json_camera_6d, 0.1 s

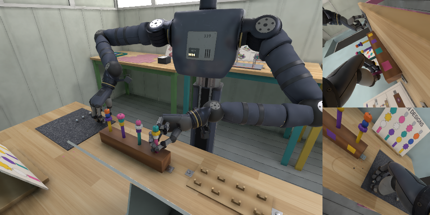R -250 50 766, 3 89 46, -56 39 -73, 17, tips 15 31 125, 24 63 126, 6 64 125, -10 41 66, -21 39 59. L -15 119 520, -53 61 -59, 83 23 -50, 0, tips 14 -40 123, 24 -55 126, 5 -51 124, -10 -42 56, -22 -42 51. Base. Camera 407, -3 -89 -46
{"right": {"position": [-0.250, 0.050, 0.766], "rotation": [0.828, 0.236, -0.508, -0.560, 0.392, -0.730], "gripper": 0.017, "thumb": [0.015, 0.031, 0.125], "index": [0.024, 0.063, 0.126], "middle": [0.006, 0.064, 0.125], "ring": [-0.010, 0.041, 0.066], "little": [-0.021, 0.039, 0.059]}, "left": {"position": [-0.015, 0.119, 0.520], "rotation": [0.170, 0.757, 0.631, 0.832, 0.233, -0.503], "gripper": 0.000, "thumb": [0.014, -0.040, 0.123], "index": [0.024, -0.055, 0.126], "middle": [0.005, -0.051, 0.124], "ring": [-0.010, -0.042, 0.056], "little": [-0.022, -0.042, 0.051]}, "base": [0.000, 0.000, 0.000]}

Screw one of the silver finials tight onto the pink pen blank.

{"right": {"position": [-0.249, 0.053, 0.769], "rotation": [0.831, 0.234, -0.504, -0.555, 0.387, -0.736], "gripper": 0.007, "thumb": [0.015, 0.037, 0.125], "index": [0.024, 0.056, 0.126], "middle": [0.006, 0.059, 0.125], "ring": [-0.010, 0.041, 0.066], "little": [-0.021, 0.039, 0.058]}, "left": {"position": [-0.013, 0.115, 0.526], "rotation": [0.171, 0.757, 0.631, 0.829, 0.236, -0.507], "gripper": 0.000, "thumb": [0.020, -0.076, 0.103], "index": [0.018, -0.030, 0.114], "middle": [0.005, -0.036, 0.115], "ring": [-0.010, -0.043, 0.056], "little": [-0.021, -0.042, 0.051]}, "base": [0.000, 0.000, 0.000]}
